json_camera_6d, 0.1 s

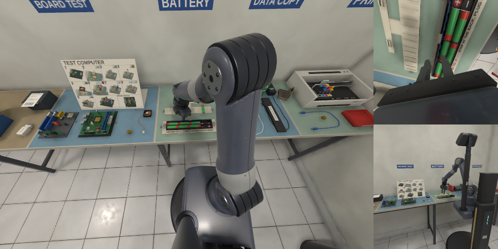R -29 -49 741, -5 42 91, 51 79 -34, 28. Base. Head 5 58. Camera 1480, 0 -53 -85
{"arm": {"position": [-0.029, -0.049, 0.741], "rotation": [0.858, -0.447, 0.254, 0.512, 0.789, -0.339], "gripper": 0.028}, "base": [0.000, 0.000, 0.000], "head": [0.093, 1.012]}

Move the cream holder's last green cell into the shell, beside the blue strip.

{"arm": {"position": [-0.009, -0.060, 0.746], "rotation": [0.771, -0.575, 0.273, 0.635, 0.724, -0.268], "gripper": 0.028}, "base": [0.000, 0.000, 0.000], "head": [0.093, 1.012]}
